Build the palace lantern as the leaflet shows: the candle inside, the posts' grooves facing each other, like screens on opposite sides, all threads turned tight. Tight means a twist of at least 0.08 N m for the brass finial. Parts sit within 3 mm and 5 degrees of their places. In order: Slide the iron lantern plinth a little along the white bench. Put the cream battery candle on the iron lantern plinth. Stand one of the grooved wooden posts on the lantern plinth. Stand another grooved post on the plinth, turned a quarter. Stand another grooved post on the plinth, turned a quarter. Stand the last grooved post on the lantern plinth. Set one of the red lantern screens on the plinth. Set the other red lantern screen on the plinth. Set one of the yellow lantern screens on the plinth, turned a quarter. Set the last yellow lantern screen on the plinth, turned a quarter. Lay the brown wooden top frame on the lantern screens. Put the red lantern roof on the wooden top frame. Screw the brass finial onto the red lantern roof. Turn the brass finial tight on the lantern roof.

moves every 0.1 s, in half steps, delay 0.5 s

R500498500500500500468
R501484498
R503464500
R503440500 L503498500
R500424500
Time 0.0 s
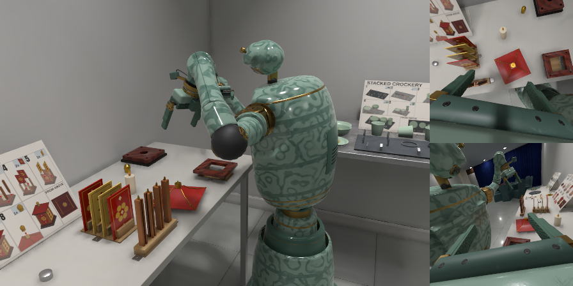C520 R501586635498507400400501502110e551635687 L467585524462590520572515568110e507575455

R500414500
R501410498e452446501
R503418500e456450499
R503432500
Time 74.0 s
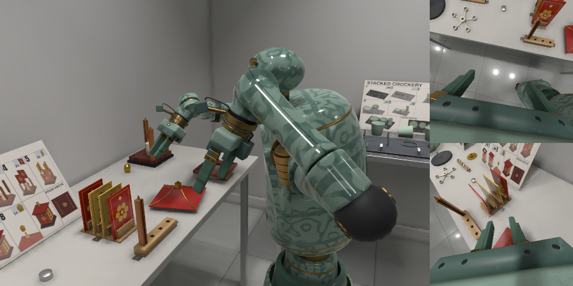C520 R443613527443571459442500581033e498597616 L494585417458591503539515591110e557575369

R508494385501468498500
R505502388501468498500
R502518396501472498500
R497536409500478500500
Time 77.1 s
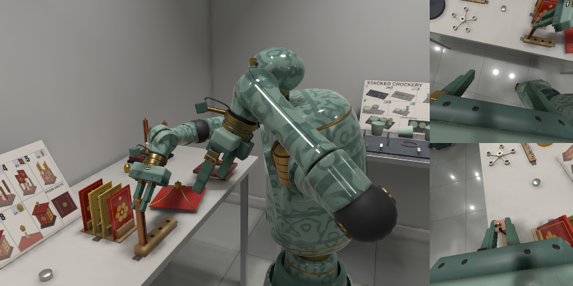C520 R442628464471574439409500542017e481602564 L494585417458591504539515591110e557575369

R502442501
R502464501
hold
hold
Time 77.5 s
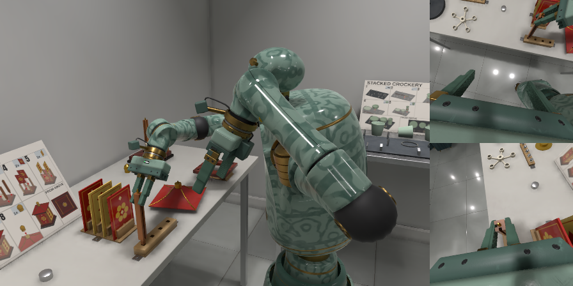C520 R442622464471574439409500542017e480597564 L494585417458591504539515591110e557575369

hold
hold
B500499501
B500493507
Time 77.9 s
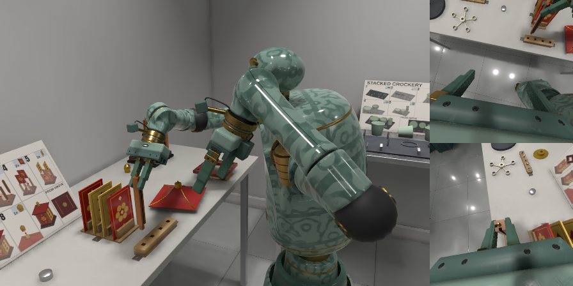C520 R442610464471574439409500542017e479590563 L494585417458591504539515591110e557575369

B501481518
B502466530
B503454541
B503445550
B504439556
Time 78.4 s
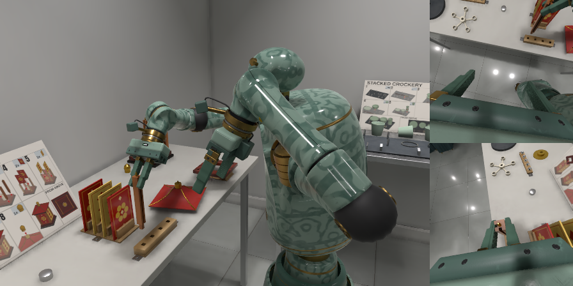C520 R442610463471574439409500542017e479590563 L494585417458591504539515591110e557575369

B504437558
B504438556
B504443551
B503452543
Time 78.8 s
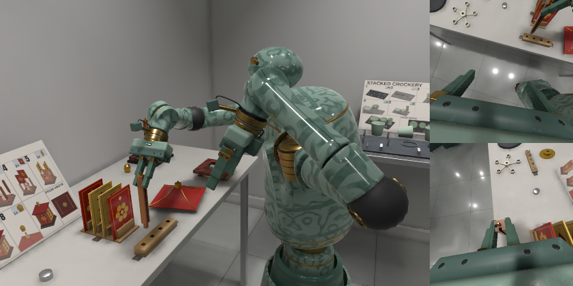C520 R446610465476574437406500535017e475590567 L501586423458591500532515594110e568575381

B502465532
B501479519
hold
hold
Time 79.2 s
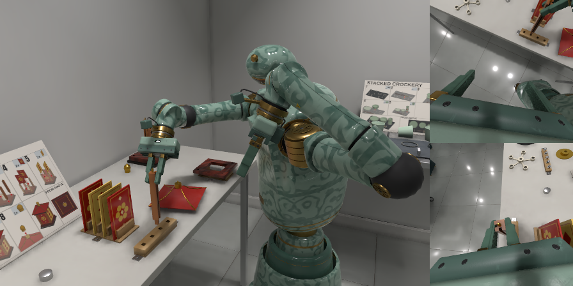C520 R453610470487574434402500520017e466590575 L515585438458590493517515597110e588575406

hold
hold
hold
hold
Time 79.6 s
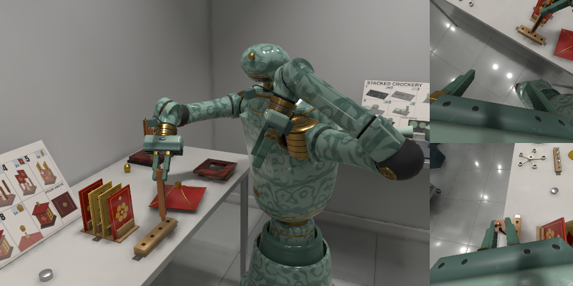C520 R457610474493574433400500510017e460590579 L522585447459590489507515599110e597575423

hold
R493498525500502500500
R484494551499502502500
R475488572496504502500
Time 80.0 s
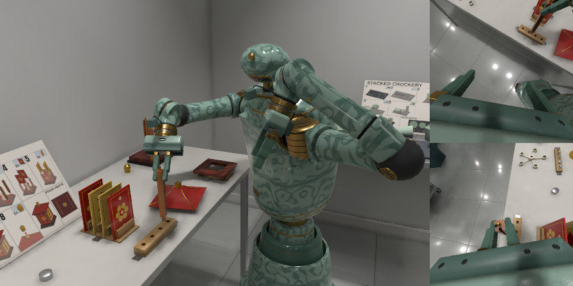C520 R457610473493574433400500510017e459590579 L522585447459591489507515599110e598575423

R467478583495506504500
R460466588492506507500
R452456589490506510500
R446448584487506510500
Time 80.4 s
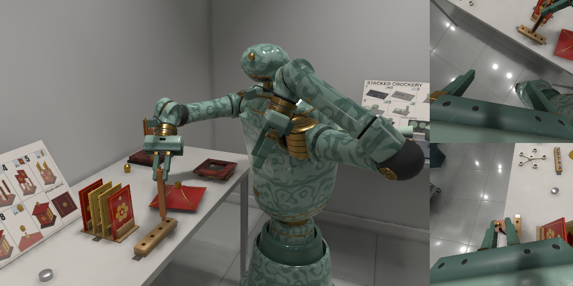C520 R457610474493574433400500510017e459590581 L522586447459591489507515599110e598575423

R439442579486506512500
R431440573486506512500
R423440567486506515500
R417444560486506515500
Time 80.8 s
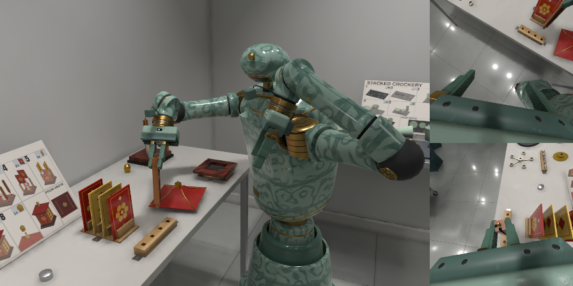C520 R450606491488571431401497514017e455591597 L522585447459591489507515599110e598575423

R413446554486506515500
R408452551489506514500
R405456548491506516500
R400460545491508516500
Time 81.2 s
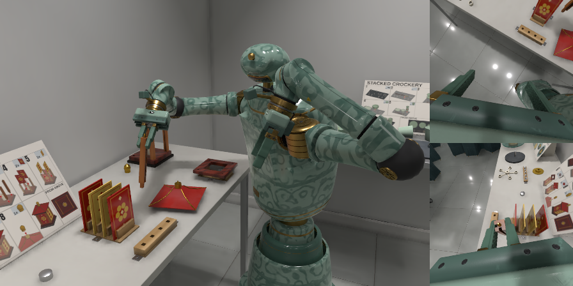C520 R438595508479563425402491519017e454590615 L522585447459590489507515599110e598575423

R399466543490508513500
R399470543490508513500
R398474545493506512500
R396478547496508512500
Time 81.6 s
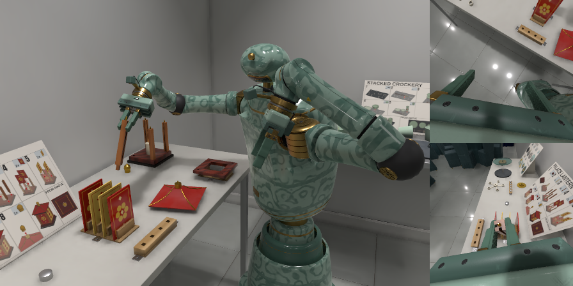C520 R420584519471553421404483524017e455589624 L522585447459590489507515599110e598575423

R398480548496508512500
R403486551497508510500
R405492561497508508500
R412500569498508506500
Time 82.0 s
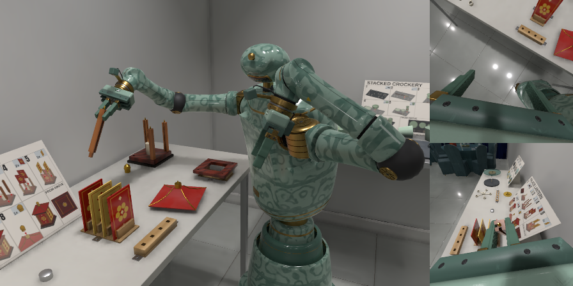C520 R399577529462545419408476530017e455588625 L522585447459590489507515599110e598575423

R420508578499508504500
R439518589502510501500
R460528598505510496500
R487536603506508492500
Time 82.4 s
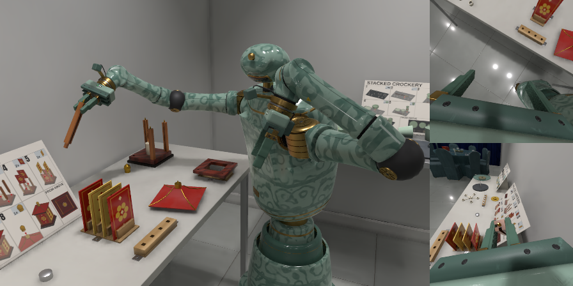C520 R380573538456540420411470534017e454584621 L522585447459590489507515599110e598575423

R509540603506506489500
R529546600507504488500
R539546598507504485500
R549548593508502483500e531536584
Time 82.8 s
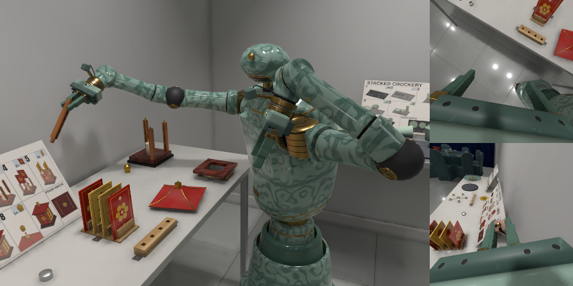C520 R361575555450537422414467540017e454580617 L522586447459591489507515599110e598575423

R555548590508502483500
R559546588508500483500
R562544587508500483500
R564546587508500483500
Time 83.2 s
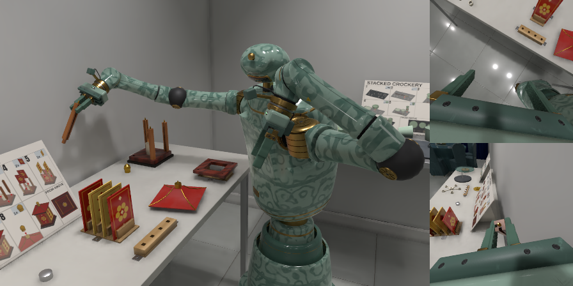C520 R362583577448544427414471543017e457584631 L522585447459591489507515599110e598575423

R564546587506500482500
R563544586506500482500
R562544587508498483500
R563544589508498483500
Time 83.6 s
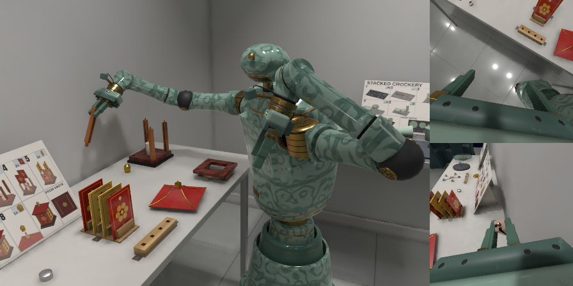C520 R372593596452553430413478543017e464590649 L522585447459591489507515599110e598575423

R562542590507498485500
R558540592507500485500
R551538595507500485500
R541534592505500486500
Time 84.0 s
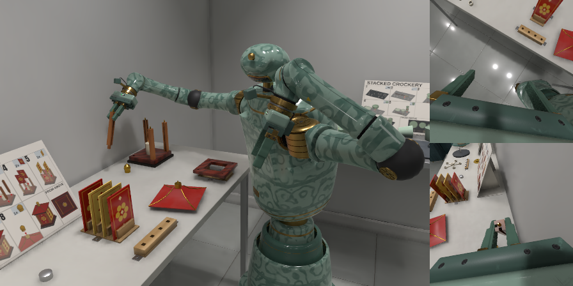C520 R385603614458562434411487543017e475592663 L522585447459591489507515599110e598575423

R528528585504500488500
R515518569
R504510551502502497500
R500504530
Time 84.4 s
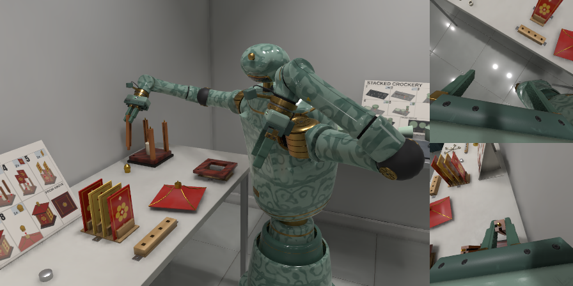C520 R398611633465569437410494543017e487592673 L522585447459591489507515599110e598575423

R499500514
hold
R499500502
R500500500
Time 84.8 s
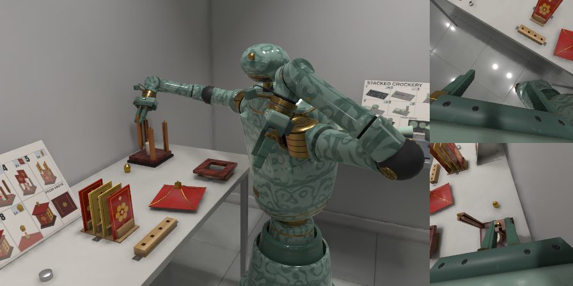C520 R404617650471573438410500543017e491590676 L522585447459590489507515599110e598575423

hold
hold
hold
hold
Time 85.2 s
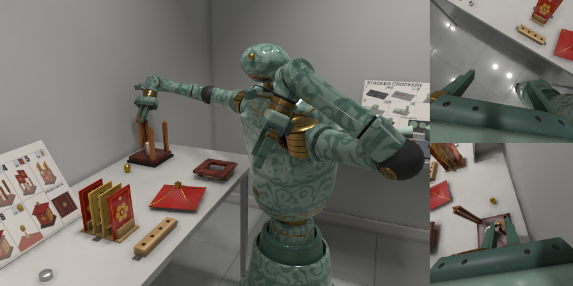C520 R404618654470574439410500544017e490590676 L522585447459590489507515599110e598575423

R494500485
R484500468
R475500453500500497500
R473500449
R475502451
R480502457
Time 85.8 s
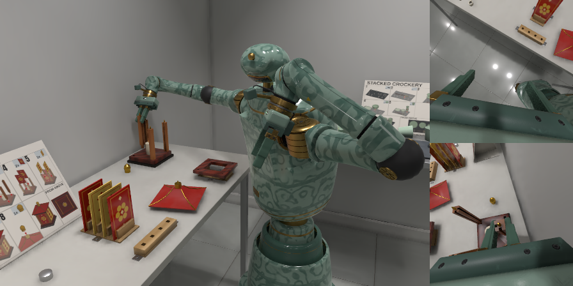C520 R404618654470574439410500544017e490590676 L522585447459591489507515599110e598575423

R486506469
R492512481500502500500
R496510492
hold
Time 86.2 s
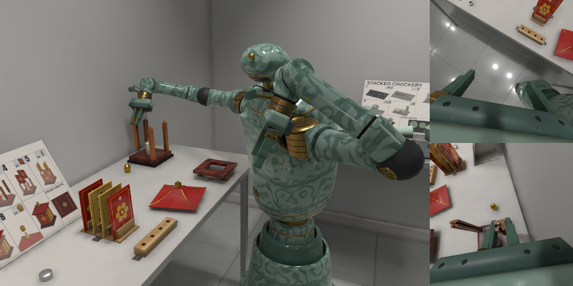C520 R399618645472574439410501543017e486591672 L522585447459591489507515599110e598575423

hold
hold
R500500500
R500504500
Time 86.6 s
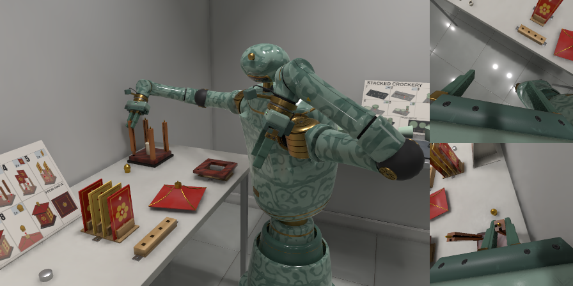C520 R396620639471574440410501544017e483593670 L522585447459591489507515599110e597575423

R500508500
R500510500
R500510500
R500510500
R502510501
R502508501
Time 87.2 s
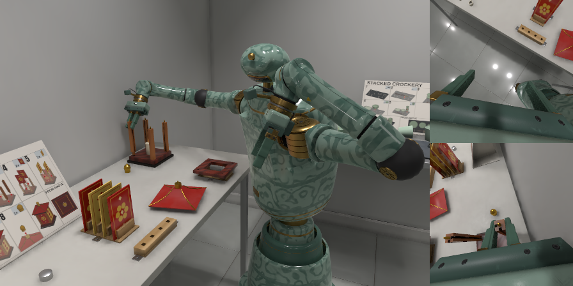C520 R395621639471574440410501544017e483593670 L522585447459591489507515599110e598575423

R502508501
R500510500
R500510500
R500510500
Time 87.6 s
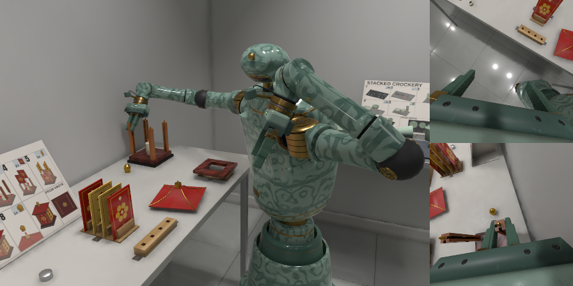C520 R395623639471574440410501544017e483594670 L522585447459591489507515599110e598575423

R502508501
hold
hold
R499500502500500500500
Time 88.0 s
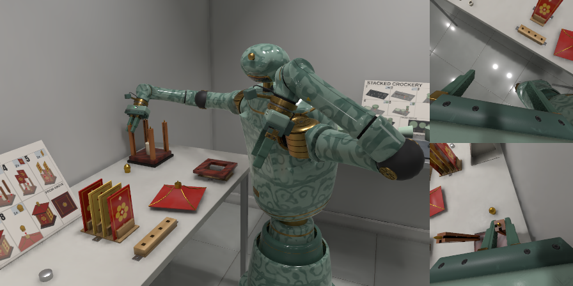C520 R395626639471574440410501544017e483595670 L522585447459591489507515599110e598575423

hold
hold
hold
R500498500500500500500
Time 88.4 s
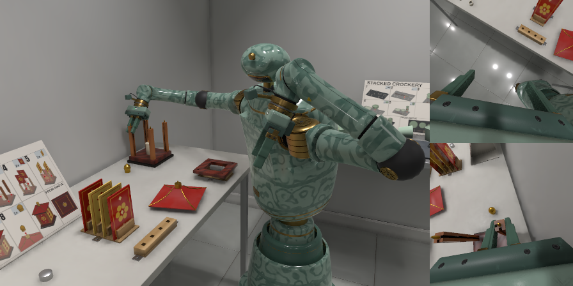C520 R395626639471574439410501544017e483595670 L522585447459590489507515599110e598575423

hold
hold
hold
R502498501500500500516
hold
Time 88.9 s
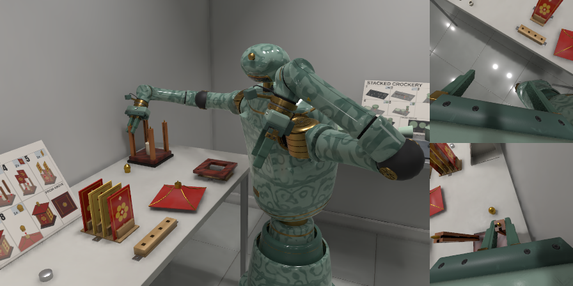C520 R395626639471574439410501544017e483595670 L522585447459590489507515599110e598575423

hold
R500500500
hold
R504492505
R509480514
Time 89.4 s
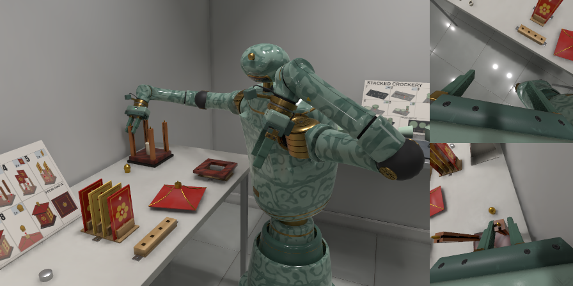C520 R395626639471574439410501544033e483595670 L522585447459591489507515599110e598575423

R515462524502500501500
R518444532
R518436509
R514438463497500500500
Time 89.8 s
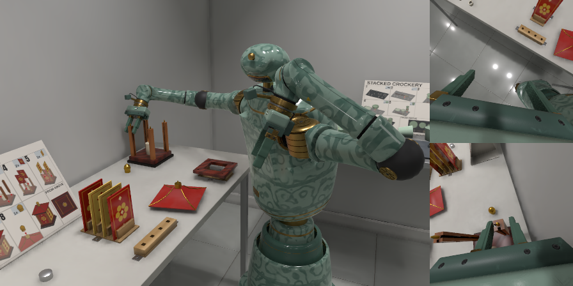C520 R395626639471574439410501544033e483595670 L522585447459591489507515599110e598575423

R505452421499502502500
R499468399498502503500
R497482392498500503500
R497490389496498502500
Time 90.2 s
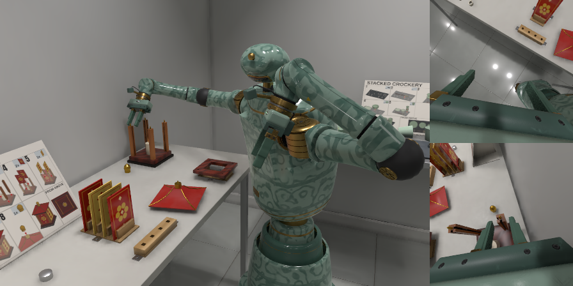C520 R398617644470574440410500544033e485592672 L522585447459590489507515599110e598575423

R497492389
R498496388498500503500
R500498389498498503500
R501500390
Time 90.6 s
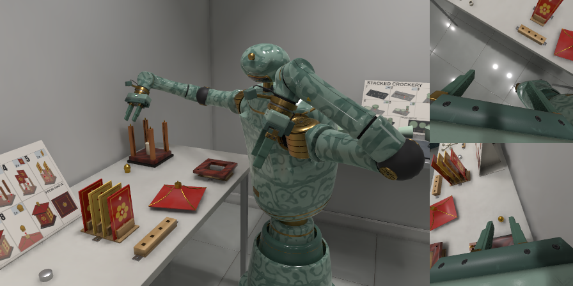C520 R399609628469573439411500545033e484591671 L522585447459591489507515599110e598575423

R501502390497498500500
R504506390496498502500
R504510390499496502500
R504512390499496502500
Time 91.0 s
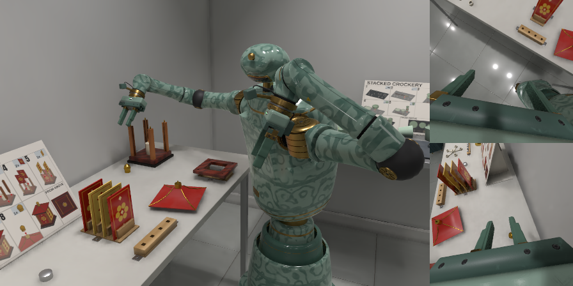C520 R398608604468572438411499545033e478593666 L522585447459591489507515599110e597575423

R504512390
R503516391497498500500
R502516393
R500518392
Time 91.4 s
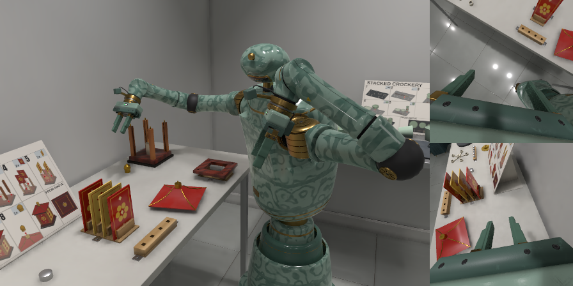C520 R398609581469570436410499543033e471596657 L522585447459591489507515599110e597575423

R499518393500502500500
R497522392
R496520394500502500500
R496518394498502499500
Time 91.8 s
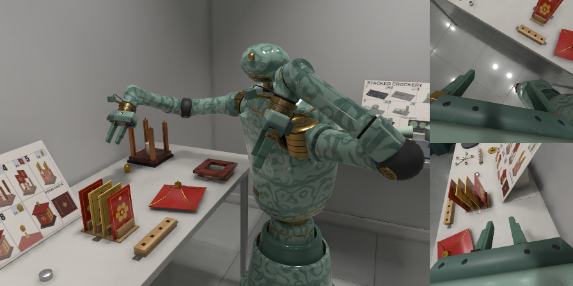C520 R398612558471570435409500541033e463598644 L522585447459591489507515599110e597575423

R498514398
R497514405500502500500
R497508422
R499504442499502502500
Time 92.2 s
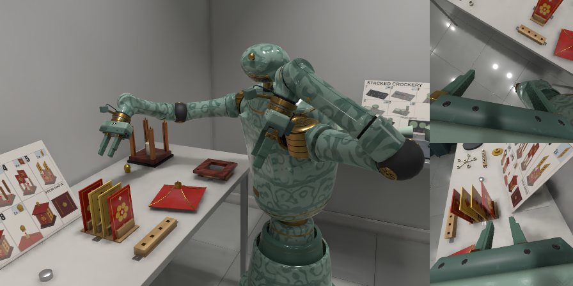C520 R398617536471570435409500541033e457600628 L522585447459591489507515599110e597575423

R500502464
R499500482
hold
hold
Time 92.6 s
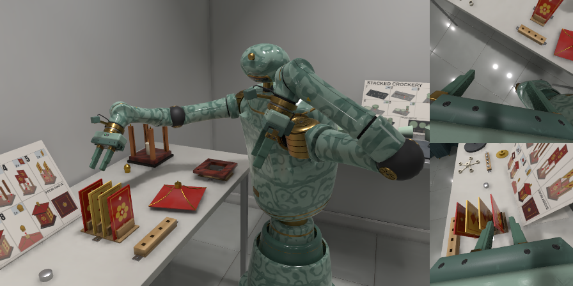C520 R397620515471570435409501542033e455599609 L522585447459591489507515599110e597575423

hold
R500518490500500500489
R499536479
R496548469
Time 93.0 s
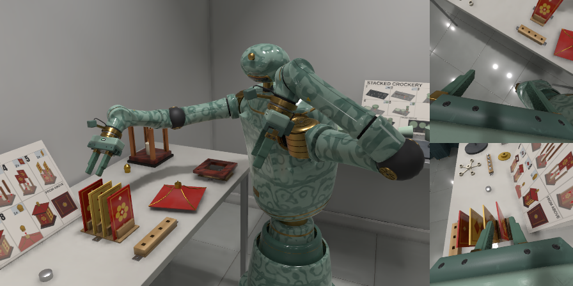C520 R396620508470570435410501543033e455598600 L522585447459591489507515599110e597575423

R493546470499500502500
R493538472
R493528480
R497512488
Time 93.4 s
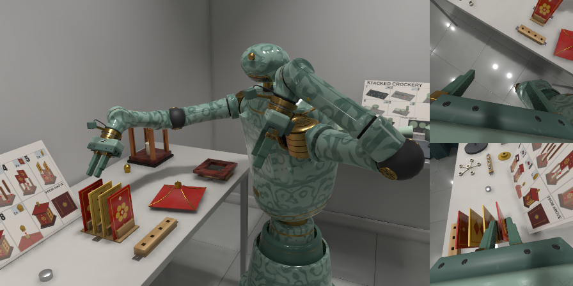C520 R396623506470570435410500543022e455599599 L522585447459590489507515599110e598575423

hold
R500498500
hold
hold
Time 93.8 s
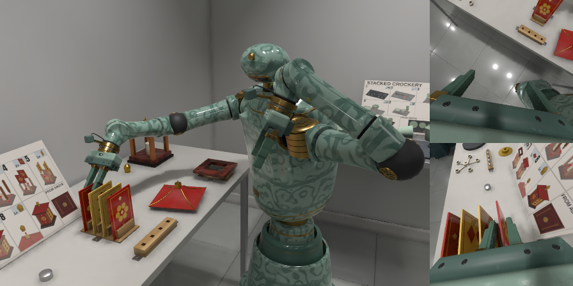C520 R395631500470570435409500542022e457602592 L522585447459591489507515599110e598575423

R502498501500500500478
R502498501
hold
hold
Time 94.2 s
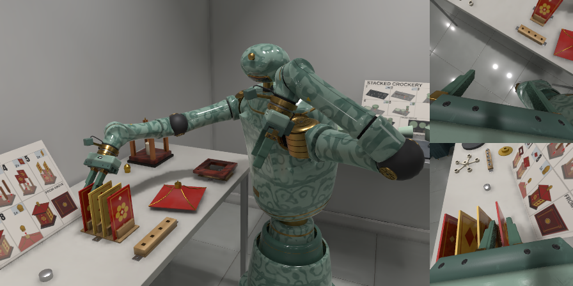C520 R394633499469569435410500543022e458603590 L522585447459591489507515599110e598575423

hold
hold
R503480500
R503458500
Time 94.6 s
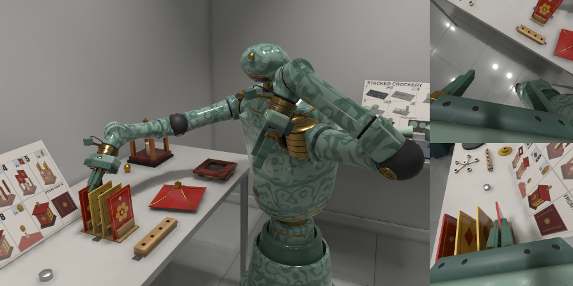C520 R394633499469569435410500543003e458603590 L522585447459591489507515599110e598575423

R503436500
R504424505
R509420527
R515424557
R521438581500498500500e486494585
R525452595
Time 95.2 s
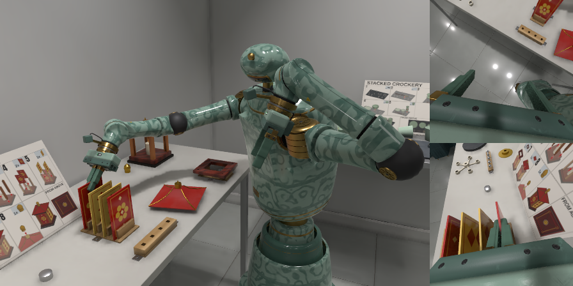C520 R394629499469569435409500543003e457600590 L522585447459591489507515599110e597575423

R529462600500498500500
R531464602
R531462602
R529460600500498500500
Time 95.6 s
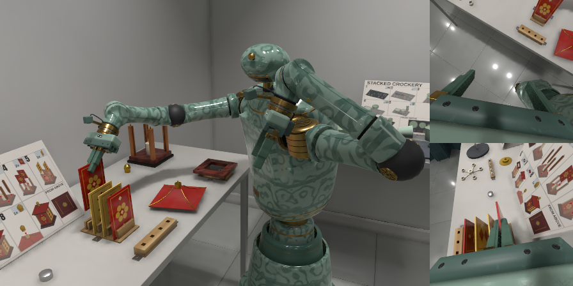C520 R396613504469569435410500543003e455593596 L522586447459591489507515599110e598575423

R529454597
R531450594498496499500
R531442592
R529436587
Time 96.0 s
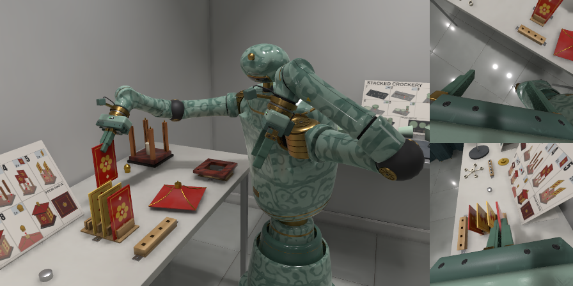C520 R402604524469569435409500542003e454593617 L522585447459591489507515599110e597575423

R528430582500498500500
R528428579
R527422576498496499500
R527420576
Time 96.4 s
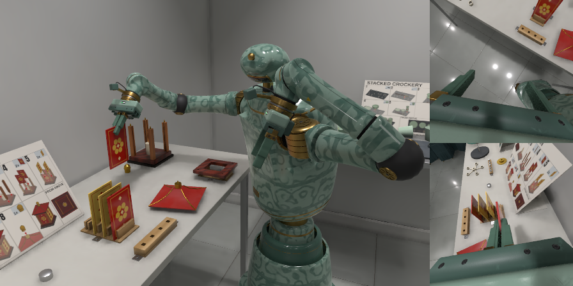C520 R408595544470569434409500541003e458591635 L522585447459591489507515599110e597575423

R527418573499498502500
R525418572499498502500
R525420572
R525420572498498499500
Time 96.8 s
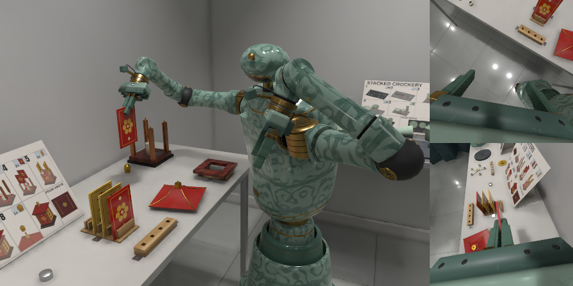C520 R414581561471568433408500540003e463585647 L522585447459591489507515599110e597575423

R526422575497498500500
R526424578
R528430582
R527440586
